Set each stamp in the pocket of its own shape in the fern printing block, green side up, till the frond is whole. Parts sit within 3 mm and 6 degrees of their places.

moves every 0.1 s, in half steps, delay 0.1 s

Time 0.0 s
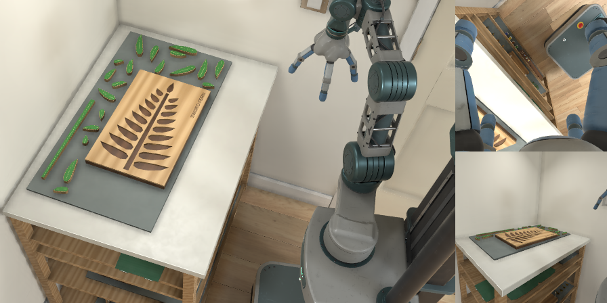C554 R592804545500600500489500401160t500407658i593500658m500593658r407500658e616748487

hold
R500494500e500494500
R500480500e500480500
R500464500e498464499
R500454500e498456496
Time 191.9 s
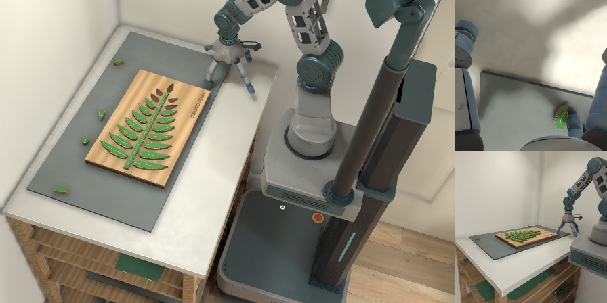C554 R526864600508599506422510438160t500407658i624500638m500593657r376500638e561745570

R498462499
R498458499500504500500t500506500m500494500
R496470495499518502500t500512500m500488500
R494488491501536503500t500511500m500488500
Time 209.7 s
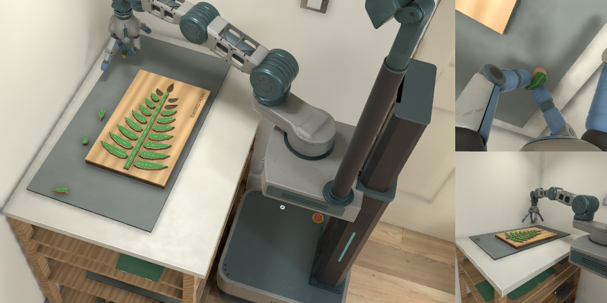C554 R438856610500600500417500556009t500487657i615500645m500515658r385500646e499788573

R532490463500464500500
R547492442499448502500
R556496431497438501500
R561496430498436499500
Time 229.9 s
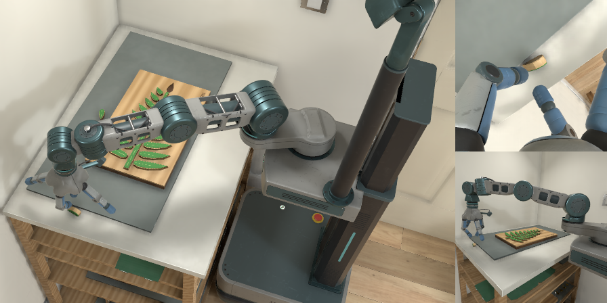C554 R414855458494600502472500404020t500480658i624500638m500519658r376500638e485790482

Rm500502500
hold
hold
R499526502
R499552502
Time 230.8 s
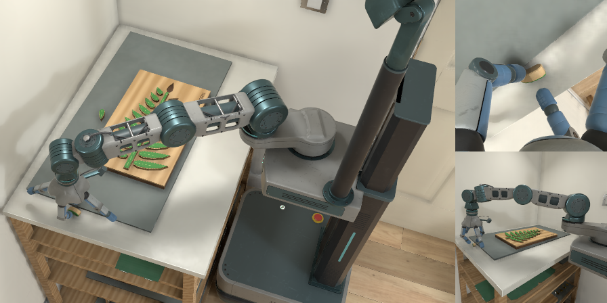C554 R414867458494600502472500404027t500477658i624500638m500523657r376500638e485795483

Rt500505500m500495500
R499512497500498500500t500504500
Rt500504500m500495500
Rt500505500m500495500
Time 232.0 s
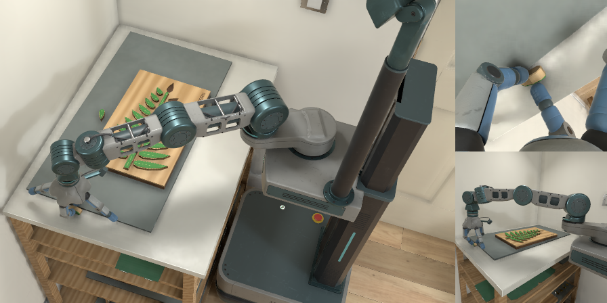C554 R414867458494600503473501404010t500483659i624500638m500512658r376500638e485795482

R500448500t500504499i496500503r504500503
R500444500i497500502r503500502
R501454498t500503501i504500496m500499502r496500496
R499474502t500503501m500499501
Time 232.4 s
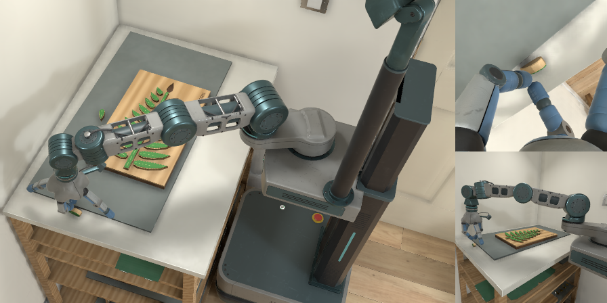C554 R414857457493600502473500404000t500489657i619500642m500507656r381500642e486791481

Rt500504501
Rt500501499m500498499
R501500498t500503498i498500502m500494498r502500502
R501498498500504500500i497500503r503500503
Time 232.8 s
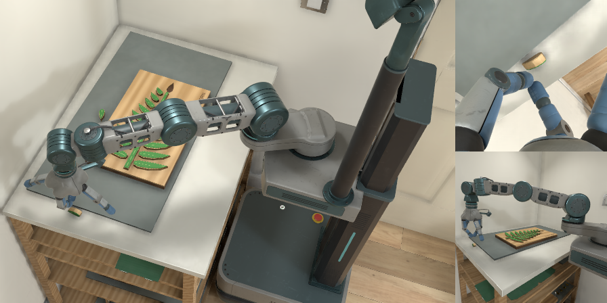C554 R414855458493600502473500404000t500491658i624500638m500507658r376500638e486790481

R502500501500516500500t500499499i498500502m500500499r502500502
R503500502500528500500t500492500i501500499m500510500r499500499
R503500502500534500500t500488500i502500498m500516500r497500498
R503500502500530500500t500489500i502500498m500515500
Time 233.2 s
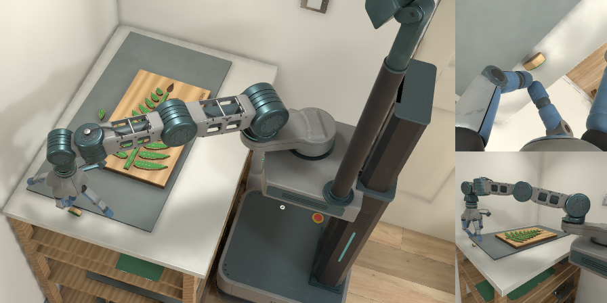C554 R414855458494600502463500407001t500488657i622500640m500508657r378500640e486791480

R502500501500518500500t500494500
hold
hold
hold
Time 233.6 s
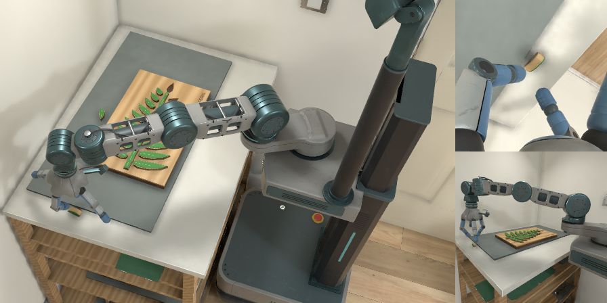C554 R414855458494600503450500414027t500477657i624500638m500523657r376500638e486791479

R500528500
R500552500
R501562503e497542512
R500552500500500500500e496542507
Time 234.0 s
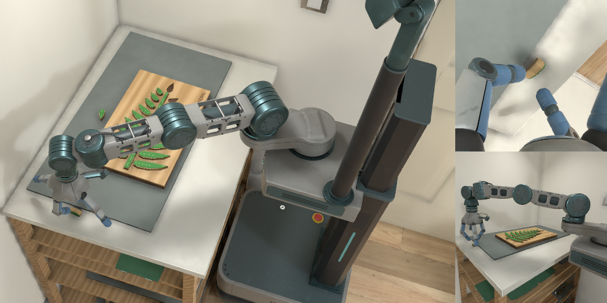C554 R414862458494600504450500414027t500477657i624500638m500523657r376500638e485794480

R500536500
R498516499
R499512502
Rt500498501
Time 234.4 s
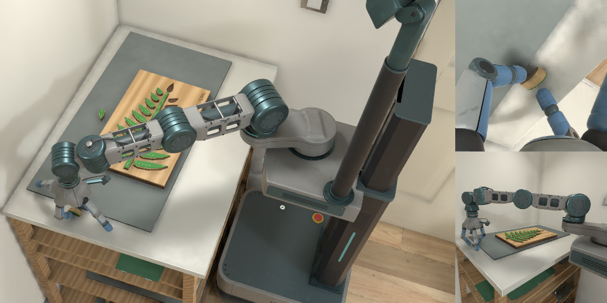C554 R415867458494600504450500414025t500479656i624500638m500523657r376500638e485799481

Rt500502501m500495500
hold
R498510499t500502501m500495500
Rt500503501m500495500
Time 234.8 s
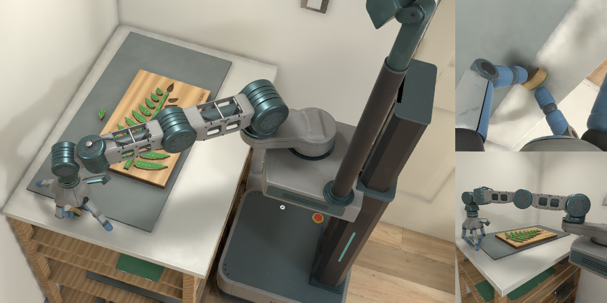C554 R415867459494600504450501414020t500480657i624500638m500519657r376500638e485799481

Rt500503501m500495500
Rt500504501m500495500
Rt500505500m500495500
Rt500506500m500495500
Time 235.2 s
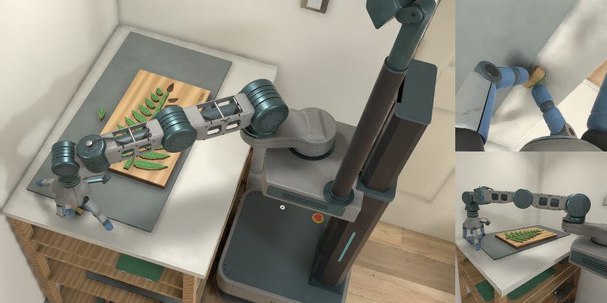C554 R415867459494600504450501414012t500482658i624500638m500514658r376500638e485799481

Rt500502499m500499499
Rt500504498i497500503m500496498r502500502
R494508494i496500504m500496497r503500503
R494498494t500505498i495500505m500495498r504500504
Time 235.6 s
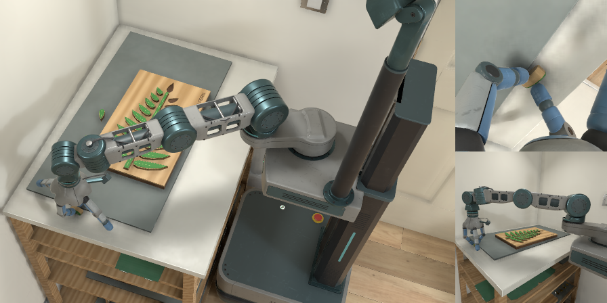C554 R415867459495600504450501414011t500483658i622500639m500512658r377500639e485799481

R496480495i495500504
R498456499i498500501r503500502
R499444502i499500501
R500448500i496500503r502500502
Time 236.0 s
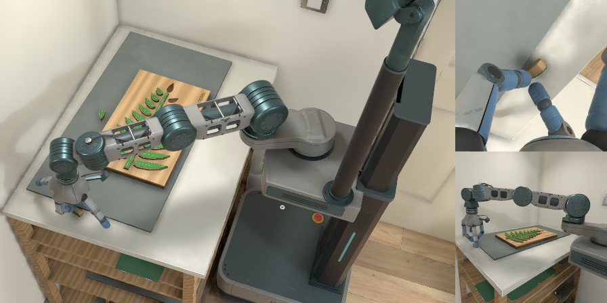C554 R414861458494600503450500413002t500487656i618500644m500508656r381500643e485796481

R501464498t500502502i506500495m500498502r494500495
R502482501i507500494
Rt500504501m500498501
Rt500506500
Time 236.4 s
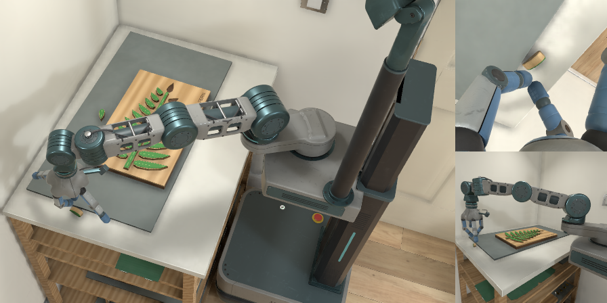C554 R414855458494600503450500413000t500489658i622500640m500507658r377500639e486791478

Rt500504498i499500500m500495498r501500501
R501500498500498500500t500501498i499500500m500497498r501500501
R502500497500490500500t500494499i500500499m500504499
R504500498500488500500t500488500i502500499m500513500r499500499
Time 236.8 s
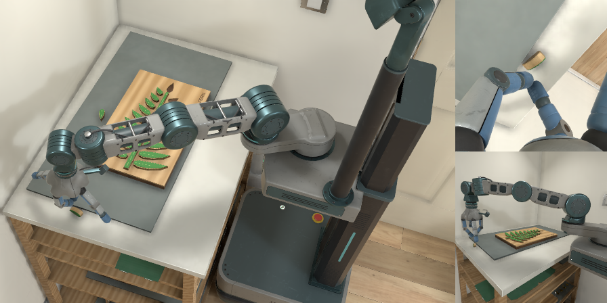C554 R415855458494600503453500412000t500489657i622500639m500507657r377500639e486790479

R502500501t500488500i500500501m500516500
Ri501500500
hold
hold
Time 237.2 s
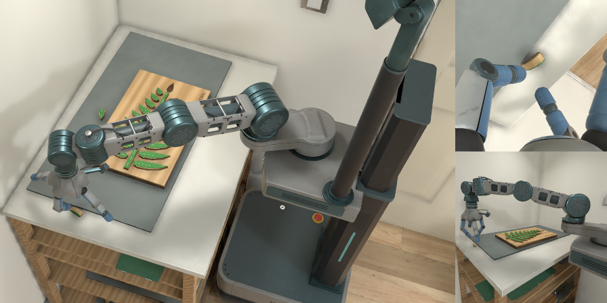C554 R415855458494600503455500411025t500478657i624500638m500522657r376500638e486790480

R499526502e497520510
R500552500e493542512
R500562500
R500554500
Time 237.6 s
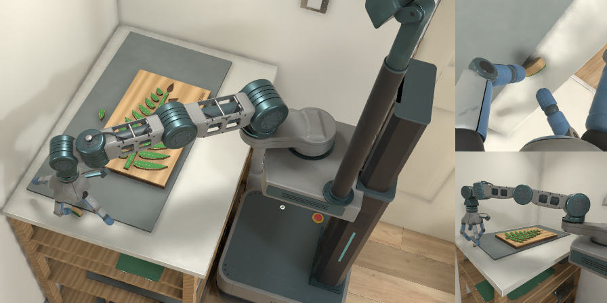C554 R415862458494600503455500411027t500477657i624500638m500523657r376500638e486794481

R500534500
R500518500
R498512499t500504500m500495500
hold
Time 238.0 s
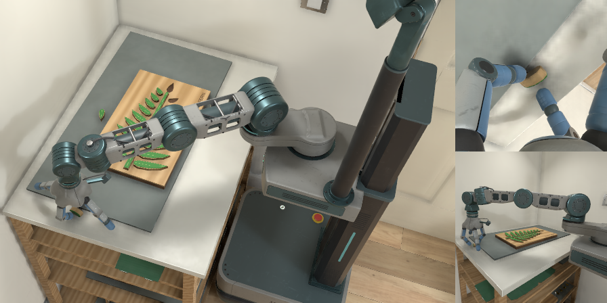C554 R415867458494600503455500411026t500478657i624500638m500523657r376500638e485799482

Rt500503501m500495500
Rt500504501m500495500
Rt500504500m500495500
Rt500505500m500495500
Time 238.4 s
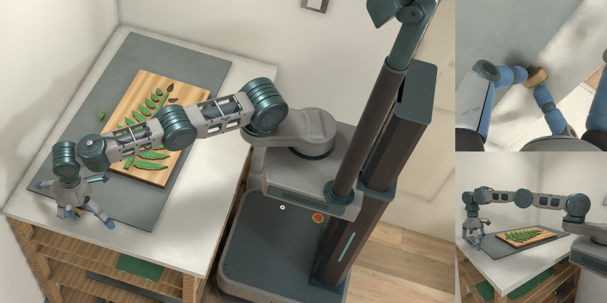C554 R415867459494600504455501411017t500481658i624500638m500517657r376500638e485799482

Rt500506500m500495500
Rm500495500
Rt500507499m500495500
Rt500504498m500498499
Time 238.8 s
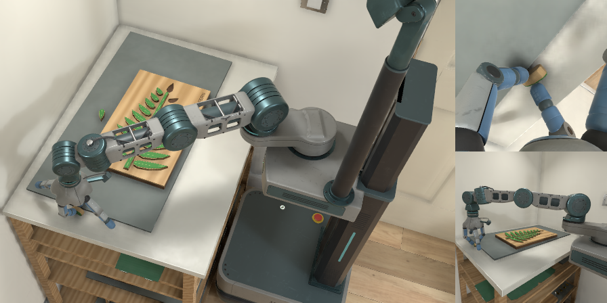C554 R415867459494600504454501411010t500482659i624500638m500512658r376500638e485798482

R495514492t500506497i498500502m500496497r502500502
R495504492i496500503r503500503
R495492492t500507497i496500504m500496498r504500504
R498468496t500505498i496500504
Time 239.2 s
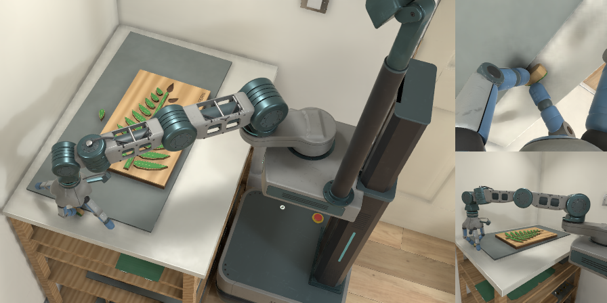C554 R415867458494600504455501411005t500485658i621500641m500509656r378500640e485798482

R500448500i495500504r503500502
R499444502i498500502m500499500
R500454500t500502502i506500495m500499502r495500496
R500474500
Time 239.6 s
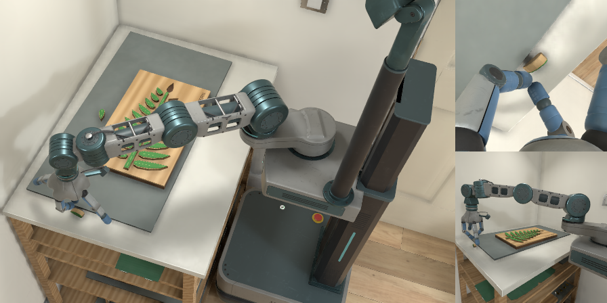C554 R415857458494600503455500411000t500489656i618500644m500507656r382500643e486793481

Rt500504501m500498501
Rt500502499m500498499
R502500501t500504498i499500501m500494498r502500502
Rt500504498i497500503m500494497r504500503
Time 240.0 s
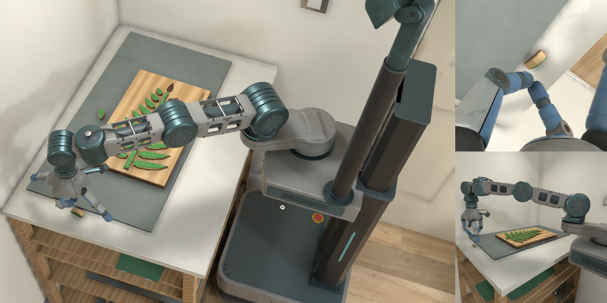C554 R415855458494600503455500411000t500491658i624500638m500507658r376500638e486791480

Ri496500504r504500504
R500500500500502500500
R503500499500512500500t500499499i499500500m500500499r500500501
R507500500500520500500t500492500i503500498m500510500r498500498
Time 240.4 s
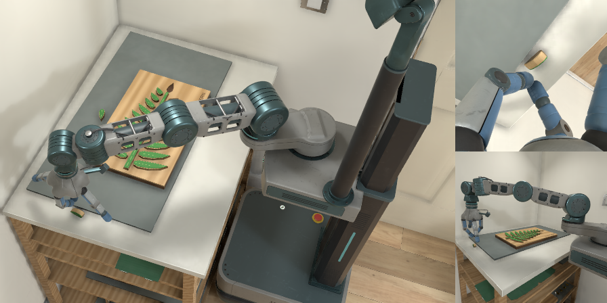C554 R415855458494600503453500411000t500491658i620500642m500506658r380500642e486790480

R507500500500514500500t500487500i504500496m500516500r496500496
R502500501500506500500t500488500
hold
hold
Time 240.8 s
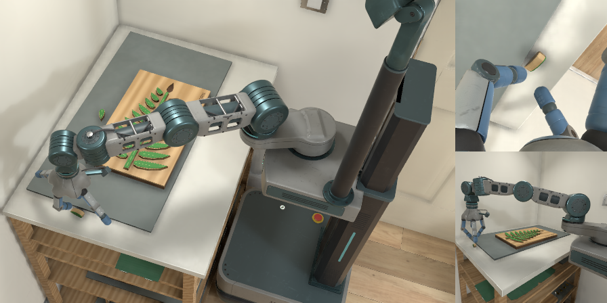C554 R416855458494600504446500416024t500478658i623500639m500521658r377500639e486790480

R502526501e498524508
R501552503e496548514
R499562502
R498552499
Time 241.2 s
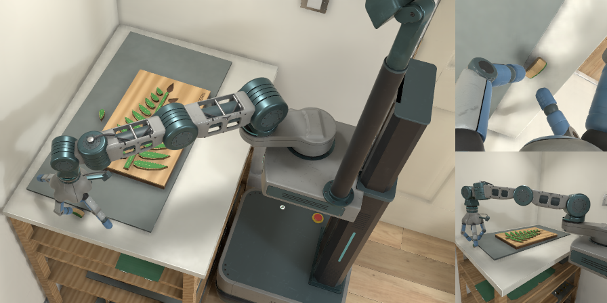C554 R416862458494600504446500416027t500477658i624500638m500523658r376500638e486795481

R501534498
R500520500
Rt500505500m500494499
Rt500503501m500494500
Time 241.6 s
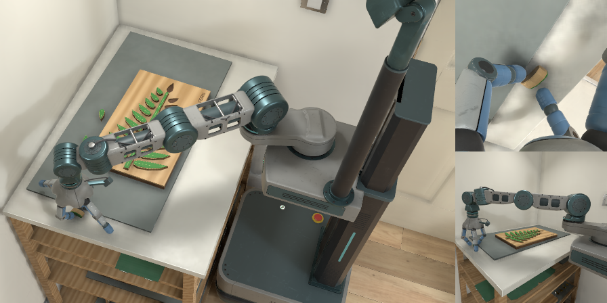C554 R416867458494600504446500416025t500478657i624500638m500522658r376500638e486800482

Rt500503501
Rt500505500m500495500
Rt500505500m500494500
Rt500506500m500494500
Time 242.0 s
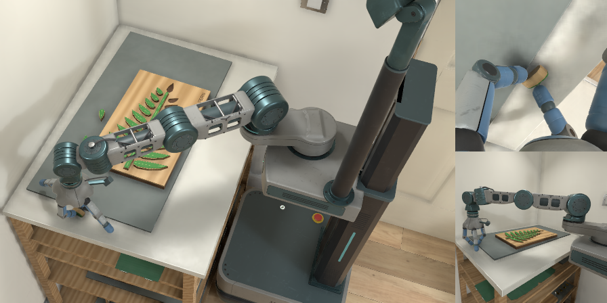C554 R416867458495600504446501416016t500481658i624500638m500516658r376500638e486800482

Rt500506500m500494500
Rt500507499m500494500
Rt500508499m500499500
R494504494t500506497m500496497
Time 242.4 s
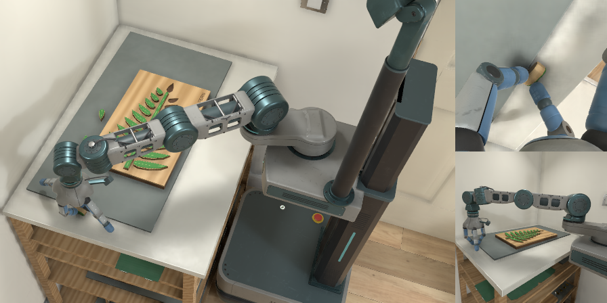C554 R416867459495600504446501416009t500482659i624500638m500510659r376500638e486800482

R494492494i498500502m500495497r502500502
R496470495t500505497i496500503m500493497r504500503
R499448502i496500504m500496499r504500504
R499444502i496500503r504500504
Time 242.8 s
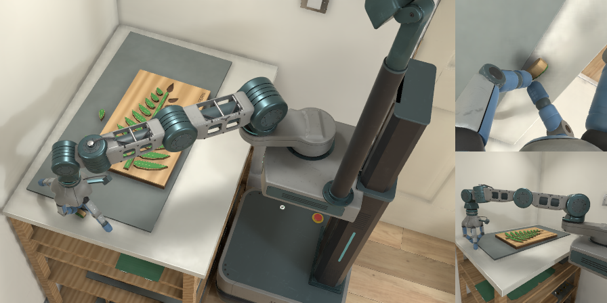C554 R416863458494600504446500416000t500488656i621500641m500505656r379500641e486798481

R500454500t500502501i504500497m500500501r496500497
R503474499t500503501m500500501
R502490501t500504501
Rt500504500
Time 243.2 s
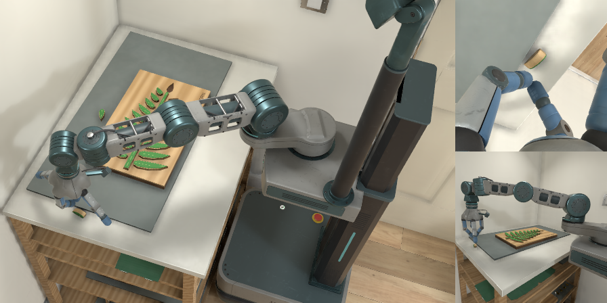C554 R416855458494600504446500416000t500490658i623500639m500507658r377500639e486791480

Rt500503498i499500501m500494497r501500501
Ri498500502m500494497r502500502
R501500498498496496500t500499498m500500498r501500501
R502500497497492493500t500492500i500500499m500510500r500500499
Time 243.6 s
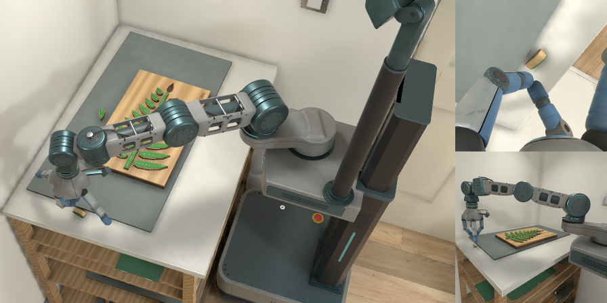C554 R416855458494600504446500416000t500490658i622500640m500506658r378500640e486791480

R502500497495490492500t500487500i502500498m500516500r498500498
R504500498495490492500m500514501
Rm500509500
hold
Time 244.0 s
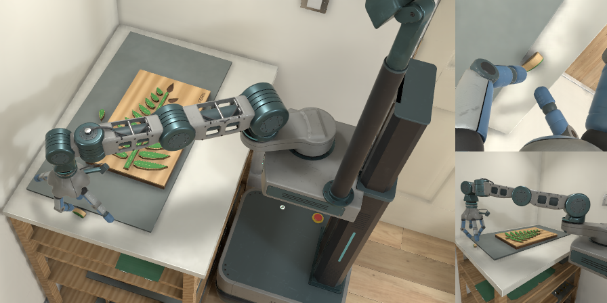C554 R417855457500600500452500412023t500478657i624500638m500520658r376500638e485796481

hold
hold
R500526500
R500552500
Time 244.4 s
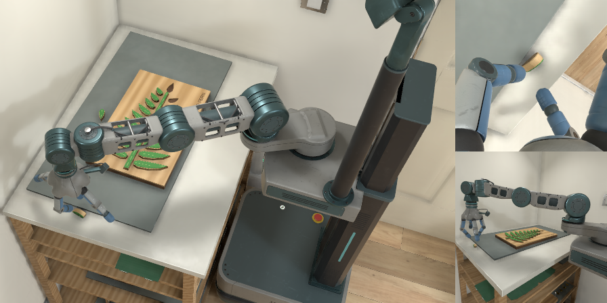C554 R417857457500600500452500412027t500477657i624500638m500523657r376500638e484799481

R500562500e501564494
R500552500e503558495
R501536498e502534501
R499518502e499508506
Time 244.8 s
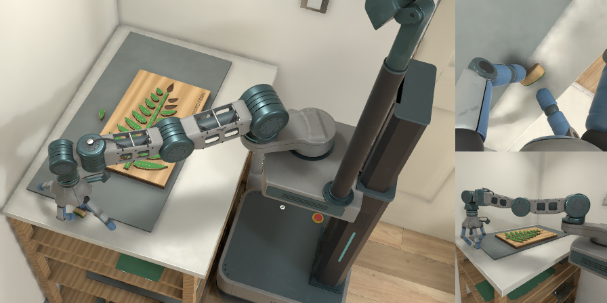C554 R417867457500600500452500412027t500477657i624500638m500523657r376500638e484809480

R499510502t500504500m500495500e500508504
Rt500503501e501512503
Rt500503501m500495500
Rt500504500m500495500
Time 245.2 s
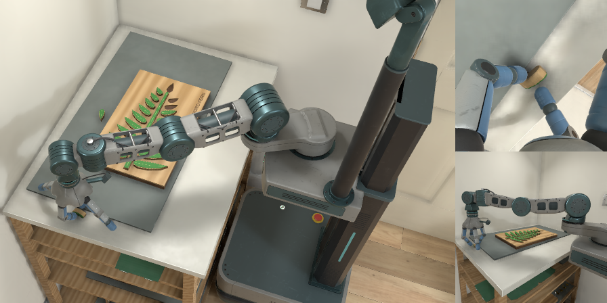C554 R417867457500600501452501412020t500480657i624500638m500519657r376500638e484809481

Rt500505500m500495500
Rt500505500m500495500
Rt500506500m500495500
Rt500506499m500495500
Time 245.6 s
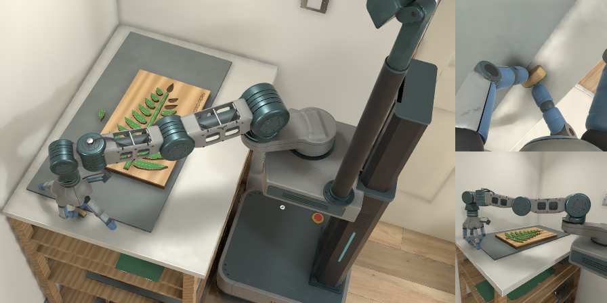C554 R417867458500600501452501412013t500482658i624500638m500514657r376500638e484808481

Rt500507499m500495500
Rt500504498m500499499
Rt500506497i498500501m500496497r503500503
Ri497500503r506500505
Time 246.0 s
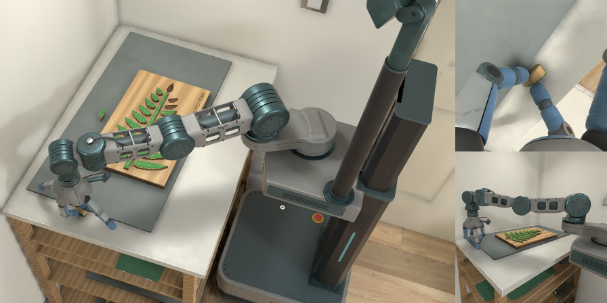C554 R417867458500600501452501412010t500482659i624500638m500511658r376500638e484808481

Ri495500505m500496498r506500505
R496502495i493500505m500497499r505500504
R496488495i496500503r505500504
R498466496i497500502
